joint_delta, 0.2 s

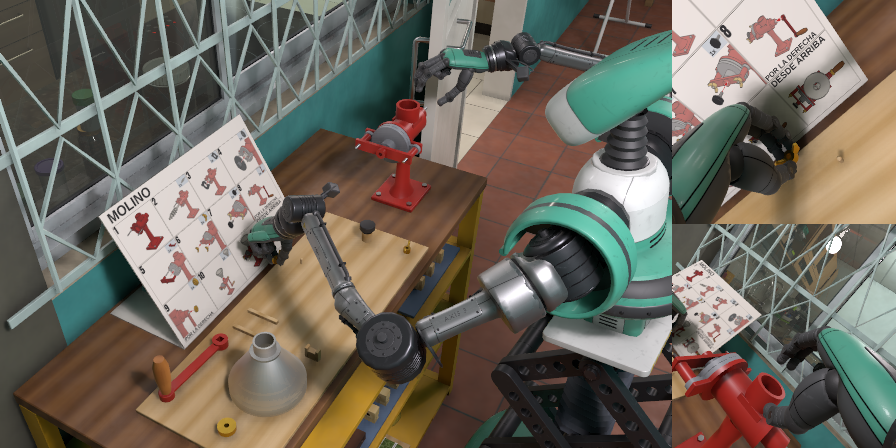R joints 63 80 -41 124 92 -31 2, 516 -178 284, 46 39 -80, 61 52 60, 50, tips 15 15 124, 24 79 125, 6 80 125, -10 40 66, -21 39 59. L joints 55 48 -43 93 48 -69 30, 613 253 47, 0 -4 -100, -100 5 0, 5, tips 15 -37 123, 24 -61 125, 6 -54 124, -10 -41 57, -21 -41 51. Torso joints 240. Base. Camera -166 1081 1024, 47 -63 -62, -80 -60 0

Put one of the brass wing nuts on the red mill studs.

R500500500500500500500501t500500500i500500500m500500500r500500500l500500500 L490515546506575516500495t501493498i499505499m500501500r499499499l500500500 B500500500
